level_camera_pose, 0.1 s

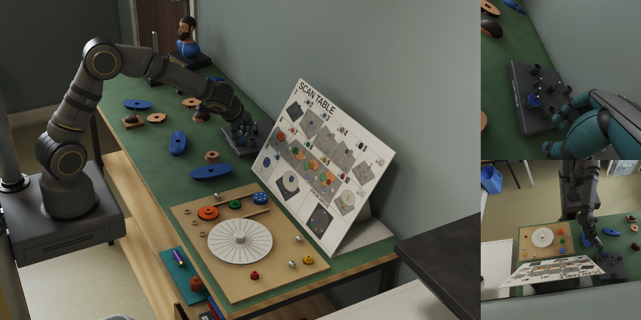R 3 946 1519, 3 100 2, 56 -3 83, 26, tips 13 20 105, 20 58 105, 6 58 106. Base. Camera 1037, 0 56 83, 100 0 0
R501736630503600502556497583026t500500500i500500500m500500500 B500500500

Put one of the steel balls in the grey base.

R494737611501600501556499583026t499500500i500500501
